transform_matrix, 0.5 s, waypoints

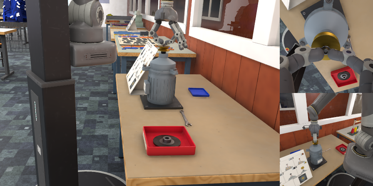R 480 5 316, 0 0 -100, 54 -84 0, 6, tips 0 -16 158, 30 101 174, 0 12 160, -30 95 176. Base. Camera -400 -1036 488, 55 78 -31, 82 -57 4
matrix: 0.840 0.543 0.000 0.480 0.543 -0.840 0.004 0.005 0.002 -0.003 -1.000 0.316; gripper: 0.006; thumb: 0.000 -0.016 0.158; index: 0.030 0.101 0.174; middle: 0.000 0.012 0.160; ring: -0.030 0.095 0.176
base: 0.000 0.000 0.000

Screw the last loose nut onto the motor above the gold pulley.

matrix: 0.908 -0.419 -0.003 0.478 -0.419 -0.908 0.000 0.004 -0.003 0.001 -1.000 0.315; gripper: 0.000; thumb: 0.000 -0.011 0.155; index: 0.030 0.098 0.175; middle: 0.000 0.004 0.156
